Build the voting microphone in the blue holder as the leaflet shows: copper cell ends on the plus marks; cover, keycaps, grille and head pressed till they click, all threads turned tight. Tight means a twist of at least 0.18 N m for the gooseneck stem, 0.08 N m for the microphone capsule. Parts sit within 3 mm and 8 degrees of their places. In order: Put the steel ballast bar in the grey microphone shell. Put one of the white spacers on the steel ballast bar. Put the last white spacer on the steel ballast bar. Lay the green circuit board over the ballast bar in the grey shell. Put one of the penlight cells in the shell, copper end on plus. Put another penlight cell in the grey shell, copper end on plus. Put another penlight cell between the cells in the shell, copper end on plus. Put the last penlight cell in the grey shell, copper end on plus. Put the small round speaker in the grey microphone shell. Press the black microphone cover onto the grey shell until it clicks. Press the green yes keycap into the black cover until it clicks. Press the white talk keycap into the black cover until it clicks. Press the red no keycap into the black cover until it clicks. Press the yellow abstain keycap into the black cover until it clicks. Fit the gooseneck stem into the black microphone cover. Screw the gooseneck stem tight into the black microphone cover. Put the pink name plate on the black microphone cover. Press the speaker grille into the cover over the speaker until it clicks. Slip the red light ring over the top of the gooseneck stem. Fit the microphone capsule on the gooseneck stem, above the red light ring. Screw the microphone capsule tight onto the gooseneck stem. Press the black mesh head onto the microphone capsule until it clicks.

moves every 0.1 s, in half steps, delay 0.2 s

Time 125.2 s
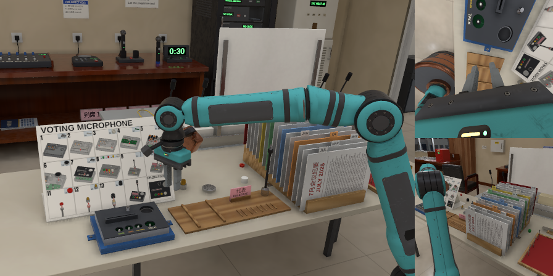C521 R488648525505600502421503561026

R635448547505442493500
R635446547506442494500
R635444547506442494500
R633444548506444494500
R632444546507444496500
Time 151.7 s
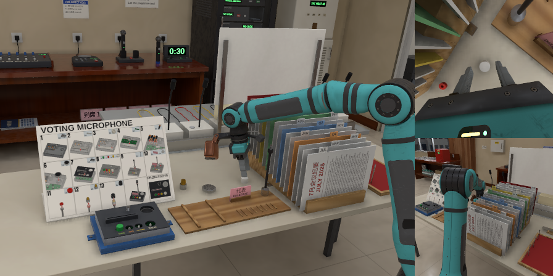C521 R551673604525597493474500404051

R497532499
R497536499
R497526499
R501512497
R502504499501500502467
R502498499
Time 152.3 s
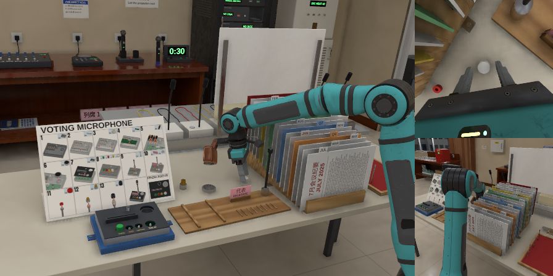C521 R550679604525597493473500404051

hold
hold
R502494499
R502482499
R500464496500500500490
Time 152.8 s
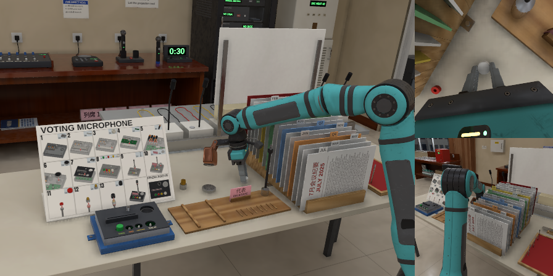C521 R550680604525597493473500404026

R491444484
R478430469
R455426443
R437434418
R422448399
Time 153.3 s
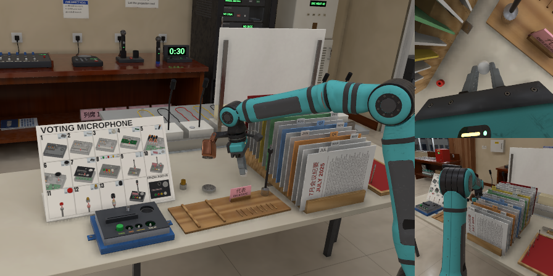C521 R547669601525597493474500404026

R415464391
R412478389
R412488389
R411494387
R411496387498502501500
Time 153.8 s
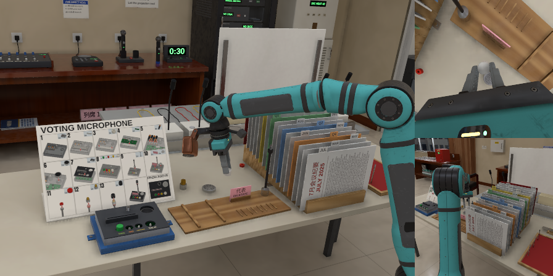C521 R529660578525597494474501404026

R410498385
R410498385
R408500386
R409498388
R411500387
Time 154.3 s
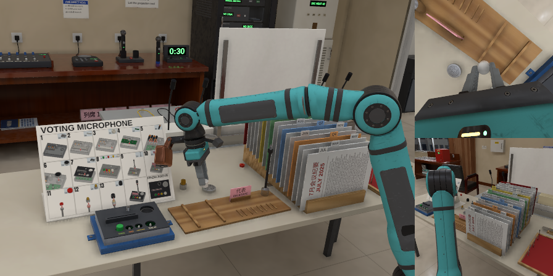C521 R508660553525597493473500404026

R410498385
R410498385
R411500387500502500500
R416502393
R421506402
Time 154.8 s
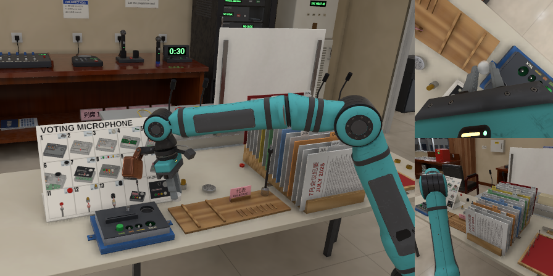C521 R486660527525597493473500404026

R438518420
R455530443
R475532468
R491526487
R500514496
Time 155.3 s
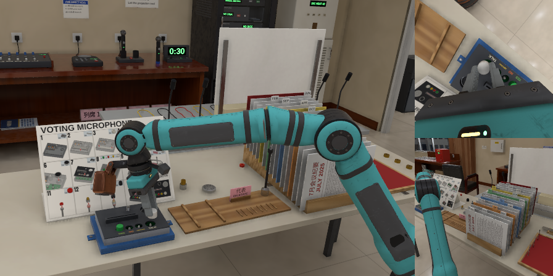C521 R471664508525597493472501404026

hold
hold
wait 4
R503498501
R504498503
R504500503
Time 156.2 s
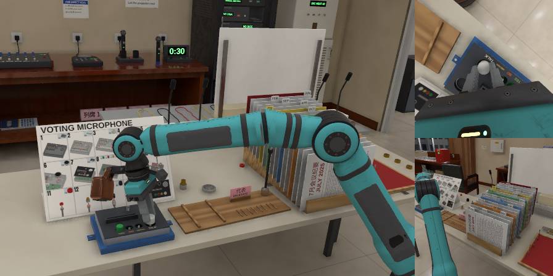C521 R470667507525597493472500404026

R503502501
R502506499
R502508499
R504508498
R504506498
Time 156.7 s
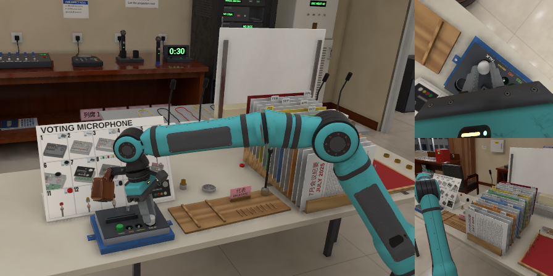C521 R471668508525597493472500404026

R504506498
R502508499
R502508499
R502508499
R502510499
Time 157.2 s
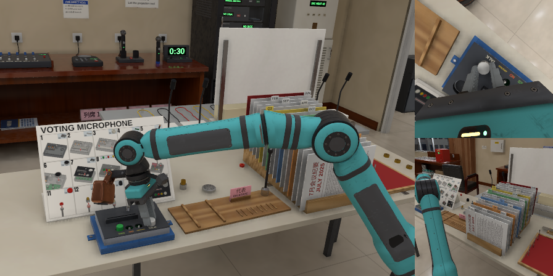C521 R471670508525597493472500404026

hold
R502506499
R502502499
R502500499
R502496499
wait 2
R504494498500500500510
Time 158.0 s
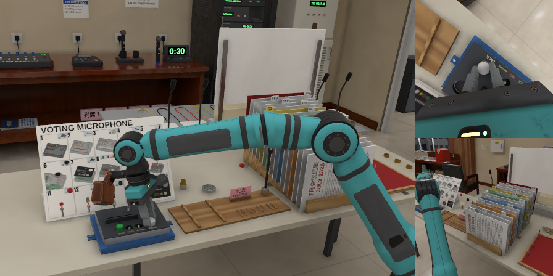C521 R471671508525597493472500404026

R503494496500500500507
R501496497
hold
R502496499
R502480499
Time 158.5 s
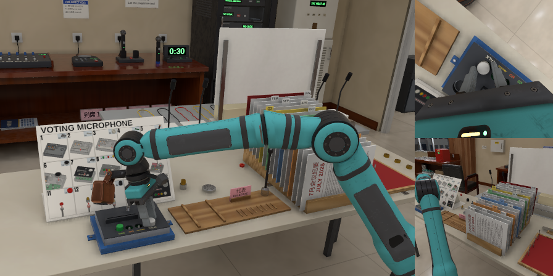C521 R471670508525597493472500404033

R504460500
R505430502501500502500
R507406505
R513380516500500504500
R522366527501500506500
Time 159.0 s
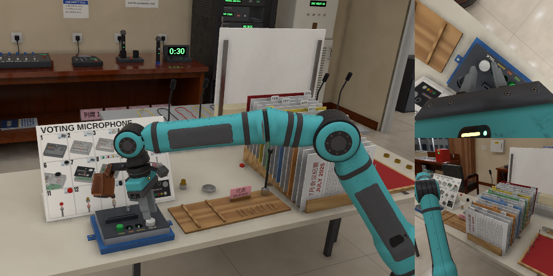C521 R471662508525597493472500404033

R535362542501500506500
R547368556503500505511
R557378571503500505500
R567390584502500508500
R575404591502500508500
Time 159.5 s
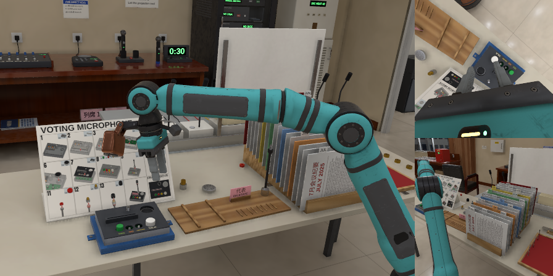C521 R478633517520598494472500404044

R582418599502500508500
R585430604504500507500
R588440609505500509500
R589450613505500509500
R592456614505500509500
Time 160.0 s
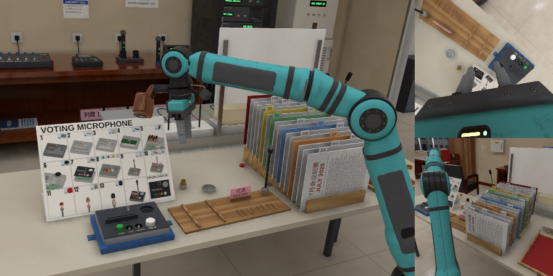C521 R495614540514599495472499404044

R593464615504500507500
R593470615504500507500
R594476617502500508500
R594480617502500508500
R595484619504500507500
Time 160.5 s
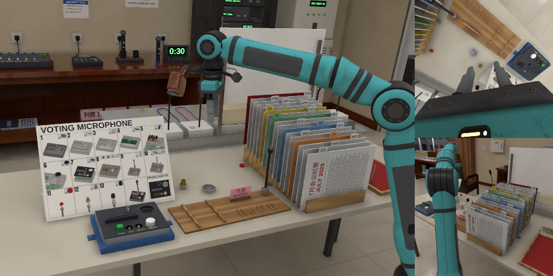C521 R516605567507600497472500404044

R594488617504500507500
R592492614
R587494608503500505500
R573506592
R557516571504498503500
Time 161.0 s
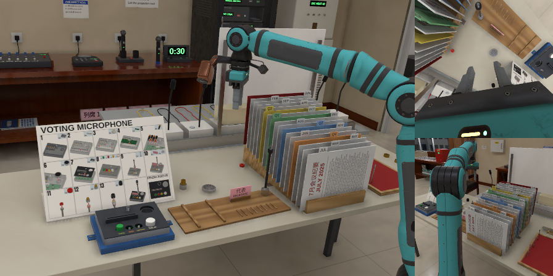C521 R535603591502600498472499404044

R536524544
R521524521503500501500
hold
R504504500
hold
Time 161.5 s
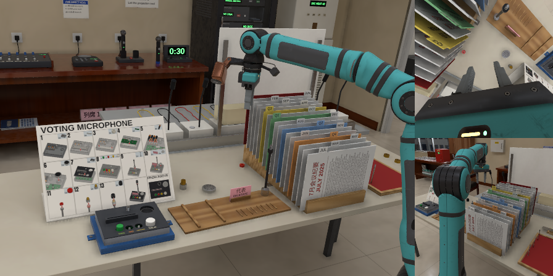C521 R547607606500600500472500404044

hold
B500501500
B499506500
B498512500
B498519500
B497525501
